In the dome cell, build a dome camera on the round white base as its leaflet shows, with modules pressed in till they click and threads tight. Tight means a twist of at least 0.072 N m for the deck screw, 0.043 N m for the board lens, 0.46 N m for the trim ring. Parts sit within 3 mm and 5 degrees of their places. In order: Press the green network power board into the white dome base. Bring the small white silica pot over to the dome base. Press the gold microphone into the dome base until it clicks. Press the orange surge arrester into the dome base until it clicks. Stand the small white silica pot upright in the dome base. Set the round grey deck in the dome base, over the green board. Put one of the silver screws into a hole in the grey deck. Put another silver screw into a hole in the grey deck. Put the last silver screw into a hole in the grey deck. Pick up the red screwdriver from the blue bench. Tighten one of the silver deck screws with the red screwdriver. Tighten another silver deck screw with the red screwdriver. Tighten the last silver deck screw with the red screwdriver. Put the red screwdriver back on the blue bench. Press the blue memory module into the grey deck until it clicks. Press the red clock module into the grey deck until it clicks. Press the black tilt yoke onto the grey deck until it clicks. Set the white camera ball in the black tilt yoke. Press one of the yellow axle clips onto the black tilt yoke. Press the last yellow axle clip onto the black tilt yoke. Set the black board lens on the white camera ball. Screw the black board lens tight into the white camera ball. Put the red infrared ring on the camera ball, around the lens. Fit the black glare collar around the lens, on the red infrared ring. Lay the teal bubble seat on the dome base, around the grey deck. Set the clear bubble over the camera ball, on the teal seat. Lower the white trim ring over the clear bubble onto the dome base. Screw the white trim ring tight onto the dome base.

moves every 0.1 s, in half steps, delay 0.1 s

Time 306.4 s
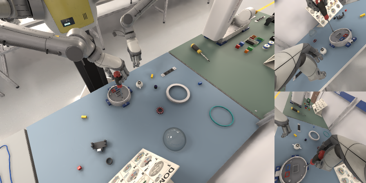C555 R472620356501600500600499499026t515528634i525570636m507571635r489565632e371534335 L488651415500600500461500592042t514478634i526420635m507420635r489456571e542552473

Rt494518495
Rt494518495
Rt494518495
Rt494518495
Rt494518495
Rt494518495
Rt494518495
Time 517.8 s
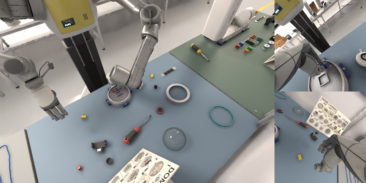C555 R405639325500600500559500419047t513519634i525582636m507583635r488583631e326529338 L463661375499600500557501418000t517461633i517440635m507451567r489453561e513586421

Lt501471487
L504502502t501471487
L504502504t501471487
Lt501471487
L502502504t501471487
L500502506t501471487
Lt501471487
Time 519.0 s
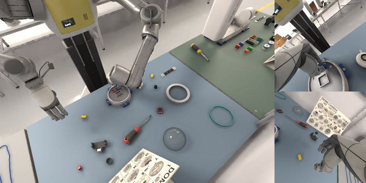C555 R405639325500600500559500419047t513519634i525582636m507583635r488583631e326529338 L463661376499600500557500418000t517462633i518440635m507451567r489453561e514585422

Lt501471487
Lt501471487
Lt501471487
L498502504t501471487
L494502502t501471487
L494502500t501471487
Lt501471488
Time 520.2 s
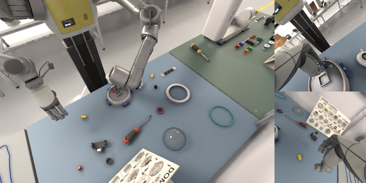C555 R405639325500600500559500419047t513519634i525582636m507583635r488583631e325529338 L463662375500600500557500418000t517462633i518440635m507451567r489453561e513586421

Lt501471487
Lt501471487
Lt501471487
Lt501471487
Lt501471488
Lt501471488
Lt501471488
Lt501471487
L500500502t501471487
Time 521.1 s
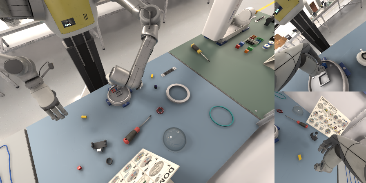C555 R405639325500600500559500419047t513519634i525582636m507583635r488583631e325529338 L463662375499600500557501418000t517461634i517440635m507451567r489453561e513586421

L500502502t501471487
Lt501471487
Lt501471487
Lt501471487
Lt501471487
Lt501471487
Lt501471487
Lt501471487
L500502502t502467484i507532482
L500508502t502465483i507533481
L500512502t502465483i507534481
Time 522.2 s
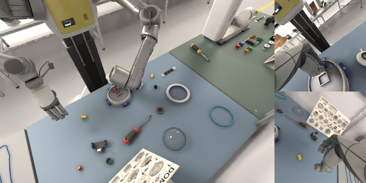C555 R405639325500600500559500419047t513519634i525582636m507583635r488583631e326529338 L463662375499600500557500418000t517461634i517440635m507451567r489453561e513586421

L500516502t502465483
L500518502t502466483
L500518502t502466483
L500518502t504466483
Lt504466483
Lt504466484
Lt504466484
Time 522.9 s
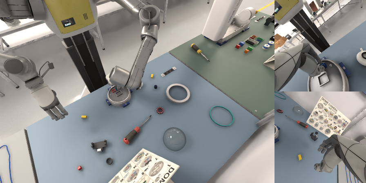C555 R405639325500600500559500419047t513519634i525582636m507583635r488583631e326529338 L463663375499600500557500418000t517461633i518440635m507451567r489453561e512587421

Lt504466484
L500514502t504466483
L500506502t504466483
L500500502t504466484
L500496502t504466484
L500492502t504466484
Lt504466483
Lt504465483
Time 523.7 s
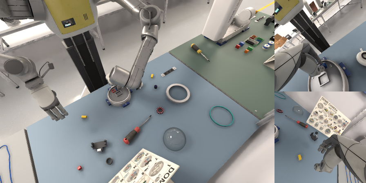C555 R405639325500600500559500419047t513519634i525582636m507583635r488583631e325529338 L463662375499600500557501418000t517461633i518440635m507451567r489453561e513586421

Lt504465483
Lt504465483
Lt504465483
Lt504465483
Lt502480492i503520491
L500500502t500498499i500502499
Lt500501500i500499500
L500500502
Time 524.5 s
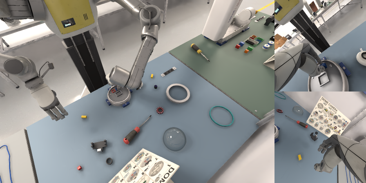C555 R405639325500600500559500419047t513519634i525582636m507583635r488583631e325529338 L463662375499600500557501418001t516462633i517439635m507451567r489453561e513586421

Lt500501500i501500500
Li500500499
Lt499504500i499496500
Lt499504500i498494500m500501505r500502505
Li499494500m500501504r500501506
Li500497500m500501508r500501506
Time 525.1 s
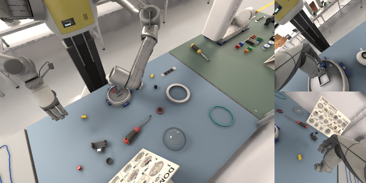C555 R405639325500600500559500419047t513519634i525582636m507583635r488583631e325529338 L463662375499600500557500418006t516465633i517434635m507452568r489454561e513586421

Lt500503501m500500505r500501506
Rt500499500i500501500m499499500 Lm500500505
Rt499494501i498508502m499489495r500495499 Lt499503502i499499501r500501503
Rt497484501i495519501m498476481r499480489 Lm500500502
Rt496476500i494522500m500468460r500461464 Lt499504502i499498501m500500502
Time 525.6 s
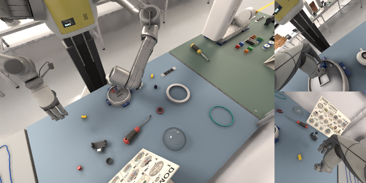C555 R405639325500600500559500419048t513518634i525585636m506580634r488582631e325529338 L463662375499600500557500418007t516466634i517432635m507453577r489456570e513586421

Rt497477498i494521497m501476456r500468451 Lt499505501m499500502r500500501
Ri496512497m502489466r502483455 Lm499500502
Rm501497487
Rm500500494 Lt499506500m500500501
Rr500500497 Li499497500
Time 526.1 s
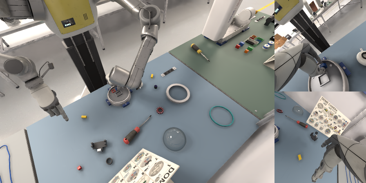C555 R405639325500600500559500419072t509490633i517612634m507547583r489543575e326529338 L463662375499600500557500418007t516466635i516432636m506453579r489456571e513586421

hold
Lt499506501
hold
Lt499507501
R504502494t501505501i500492502 L502494502
R510508474t501508501i499488502 L502484502
R520516446t502511501i500487501 L504470504500506500500
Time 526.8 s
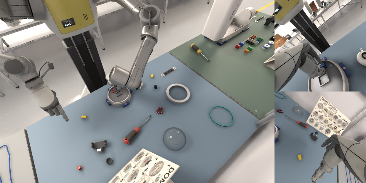C555 R406639324500600500559500419068t509493634i517608635m507547581r489543572e327530338 L463661375499600500557500418011t515468634i516431636m507453580r489456571e513585421

R528524418t502511500i500489500 L512460510500516500500t500502501i500501500
R534530400t502509500i500491500e546534476 L522458516500532500500t500497500
R538534392498502500500t502509500i500491500 L534466524500550500500t501495500
R538534386t502509500i500490500e558544474 L542474530502562500500
R538534386t502510500i500490500e558556474 L546480534502566500500
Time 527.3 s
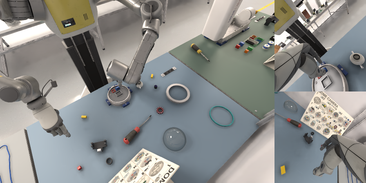C555 R413646302499600501559501419046t511507634i516592636m507547581r489543572e336535333 L467653377499600499537500407012t515470635i516431636m507453580r489456571e515579421

R536532392t502509500i500490500e544570476 L546484534502568498500
R532528404t502509500i500490500e538572480 L546486532500568498500
R526524418t501508500i500494500e532570484 L546488532500568498500e504440500
R522518436t501508500i499493499e524564488 L548488534502568498500e502434504
R516512454496502498500t501508500 L548486534502568498500e512446512
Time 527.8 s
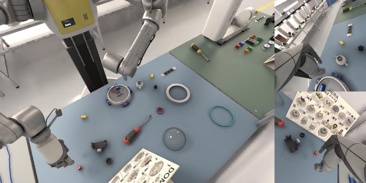C555 R422655275499600501559502419025t514521634i517577636m507547580r489543572e347550328 L479650385499600499477499403010t516468635i516431636m507453580r489456571e517567422

R510506472t500507498i501488497m500500499r500500499 L546486534502568500500e516458520
R506500486t500499500i500499500m500500499 L548486534500568500500
R502500498t500500501m500500501 L548488534500568498500
Rt500508499i501495499m500500499 L546484532500566498500
Rt500500501i500501500m500500501r500500501 L546488534502566498500
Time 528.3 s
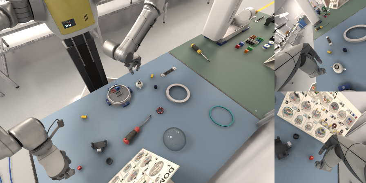C555 R424657267500600500558500418016t515526634i516571635m507547580r489543571e349557327 L492646393499600500424499434010t516468635i516431636m507453580r489456571e522554429

Rt500500499 L546488532500568500500
Rt499497500i499505501m500500501 L548486532500568500500
L548486534500566498500
L546486534500566498500
L546488532500566500500
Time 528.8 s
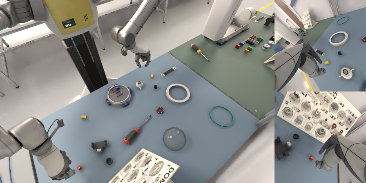C555 R424658267500600500558500418014t515529634i517572635m507547581r489543572e349557327 L504643401500600500400500491010t516468635i516431636m507453580r489456571e531543444

L546488532500566500500
L546486534498566500500
L546486534498566500500
L544488532498562500500
L538490528500554500500
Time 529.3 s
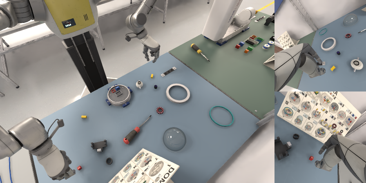C555 R424657267500600500558500418014t515529634i517572635m507547581r489543572e349557327 L516640409500600500413500550010t516468635i516431636m507453580r489456571e539535472

L532490522500544500500e504484582
L526492516498534502500e500486560
L518494512498526502500e498492544
L510496510500516502500
L506496506500508500500
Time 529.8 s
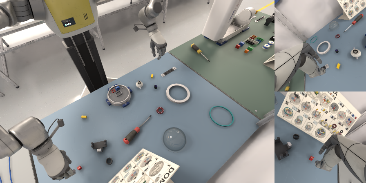C555 R424657268500600500558500418014t515529634i517572635m507547581r489543572e350557327 L524639414500600500439500579010t516468635i516431636m507453580r489456571e540531493

hold
hold
hold
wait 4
R508514504500492500500
R516528506500484500500
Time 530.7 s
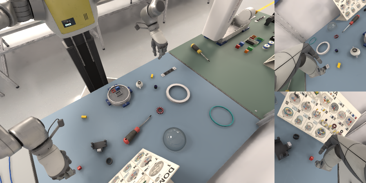C555 R424657268500600500558500418014t515529634i517572635m507547581r489543572e350557327 L525638414500600500441500581010t516468635i516431636m507453580r489456571e539531495

R514542506500484498500 L498500500
R508542504500488498500
R502536504
R500524504
R500510504
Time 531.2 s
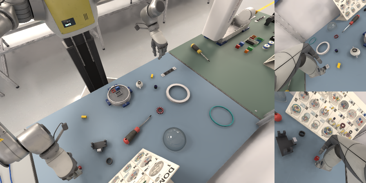C555 R427667268500600500567501425014t515529634i517572635m507547581r489543572e350569327 L525639414500600500441500581010t516468635i516431636m507453580r489456571e539531495

hold
L498498502
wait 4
R498498502
hold
hold
hold
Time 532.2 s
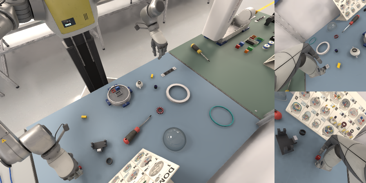C555 R427669268500600500566500425014t515529634i517572635m507547581r489543572e350570327 L525638414500600500441500581010t516468635i516431636m507453580r489456571e539531495

Rt501502500i500498500
Rt501504500i500497500
Ri500496500
Ri500496500
Rt500502500i500496500
Rt500502500i500496500
Rt500503500i500496500
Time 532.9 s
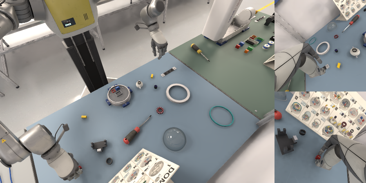C555 R427669268500600500566500425007t516533634i517567635m507547580r489543572e350570327 L525638414500600500441500581010t516468635i516431636m507453580r489456571e539531495

Ri500496500
Rt500503500i500496500
Ri500496500
Rt500503500i500495500
Rt500504499i501494498m500500499r500500499
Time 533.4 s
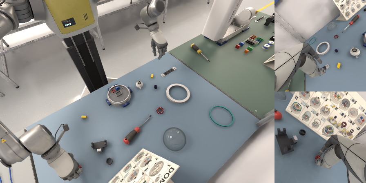C555 R427669268500600500566500425002t516536634i517562636m507547580r489543572e350570327 L525638414500600500441500581010t516468635i516431636m507453580r489456571e539531495

Rt501516495i503483493m500500497r500500497
Rt503527489i505474487m500500496
Rt503529487i505473486r500500497
Rt503530487i505472486m500500497r500500497
Rt503529488i505472486m500500497r500500497
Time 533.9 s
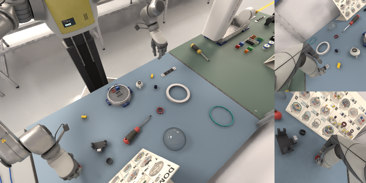C555 R427669268500600500566500425000t517538633i519560635m507547576r489543568e350570327 L525638414500600500441500581010t516468635i516431636m507453580r489456571e539531495

Rt503528488m500500497r500500497
Rt503528488m500500497r500501497
R498492504t503529488m500500497r500501497
R498482504t503529488m500500497r500501497
R500464506t503529488m500500497r500501497
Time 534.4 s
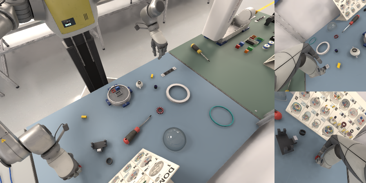C555 R427668268500600500566500425000t517538634i518560635m507547572r489544563e350570327 L525638414500600500441500581010t516468635i516431636m507453580r489456571e539531495

R502444512t503528488m500500497
R510432532t503528488m500501497r500501499
R518432562500502500500t503528488r500502499e516414504
R526442594502504500500t503528488m500501499e532398510
R530460614502504502500t503528488e542414512
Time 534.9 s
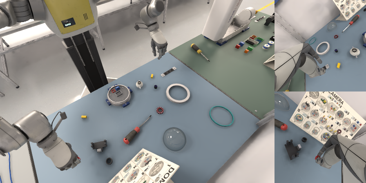C555 R430654277501600499566499425000t517538634i518560635m507548568r489546560e349555327 L525638414500600500441500581010t516468635i516431636m507453580r489456571e539531495

R532480624502504504500t503528488e538446510
R534490626500504502500t503528488
R534496626500504502500t503528488
R534500626500504502500t503528488
R536500628502504502500t503528488
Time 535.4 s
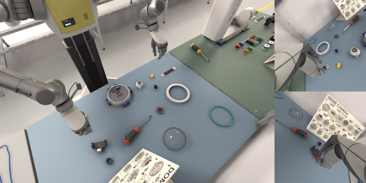C555 R439650308501600499563499422000t517538634i518560635m507549568r489547560e356541329 L525638414500600500441500581010t516468635i516431636m507453580r489456571e539531495

R536500628502504502500t503528488
R536500626500504502500t503528488e572508506
R534500624500504502500t503528488e582510510
R534500624500504500500t503528488e584514512
R532502622t503528488e588520516
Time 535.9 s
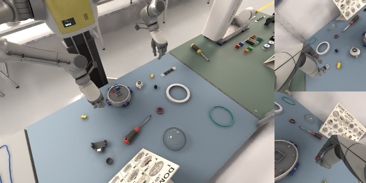C555 R448650340500600500560500420000t517538634i518560635m507549568r489547560e371543330 L525638414500600500441500581010t516468635i516431636m507453580r489456571e539531495

R530506612500502500500t503528488e592524522
R526508600500504502500t503528488
R520512582t503528488
R516516564t503528488
R510518542t503528488
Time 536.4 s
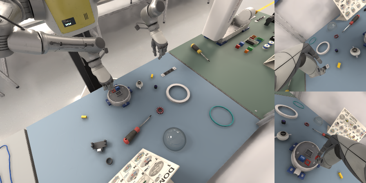C555 R456652367500600499557500418000t517538634i518560635m507549568r489547560e393549336 L525639414500600500441500581010t516468635i516431636m507453580r489456571e539531494

R504516524t503528488
R500510510t503528488
R498504504t503528488
Rt503528488
Rt503528488
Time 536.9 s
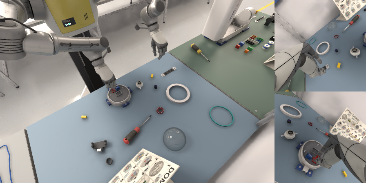C555 R457655371500600500558500418000t517538634i518560635m507549568r489547560e399553338 L525638414500600500441500581010t516468635i516431636m507453580r489456571e539531494

Rt503528488
Rt503528488
Rt503528488
Rt503528488
R496500500t503528488
R496500498500502500500t503528488
Rt503528488
Rt504528488
Rt504528488
Rt504528488
R496502500t504528488
R494514498500500498500t504528488
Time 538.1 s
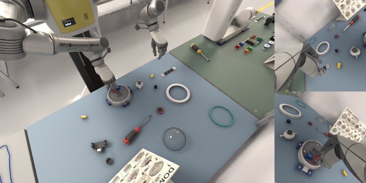C555 R457655371499600500557500418000t517538634i518560635m507549568r489547560e399553338 L525638414500600500441500581010t516468635i516431636m507453580r489456571e539531494

R494526496502502498500t504528488
R496526498t504528488
R496520500t504528488
R498512500t504528488
R498510502t504528488
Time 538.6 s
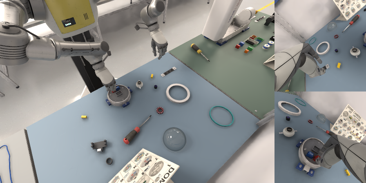C555 R457661370500600501556500417000t517538634i518560635m507549568r489547560e399558338 L525638414500600500441500581010t516468635i516431636m507453580r489456571e539531494

Rt504528488
Rt504528488
R496500500t504528488
Rt504528488
Rt504528488
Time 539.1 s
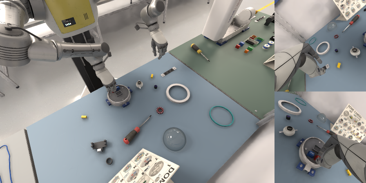C555 R457662370500600500556500417000t517538634i518560635m507549568r489547560e399559338 L525638414500600500441500581010t516468635i516431636m507453580r489456571e539531494

Rt504528488
Rt504531485i506469483
R496506500t505534484i507467482
R496510500t505534483i507466481
R498514500t505534484
R498518500t504534484
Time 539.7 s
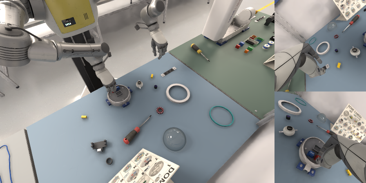C555 R457662370500600500556500417000t517539633i517560635m507549568r489547560e399559338 L525638414500600500441500581010t516468635i516431636m507453580r489456571e539531494

R496518500500500500500t504534484
R496518500t504534484
Rt504534484
Rt504534484
Rt504534484
Rt504534484
R496516500t504534484
R496510500t504534484
R496502500t504534484
